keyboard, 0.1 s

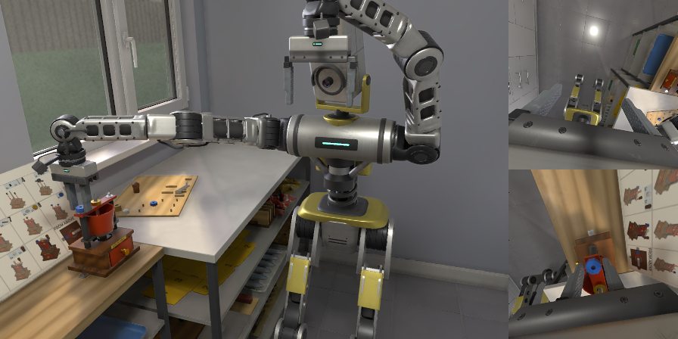R -468 430 972, 0 100 0, -93 0 36, 35. L 125 139 808, 0 100 0, -93 0 36, 110. Base. Camera 624, -1 33 94, 100 3 0

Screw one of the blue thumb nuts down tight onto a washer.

R> x15
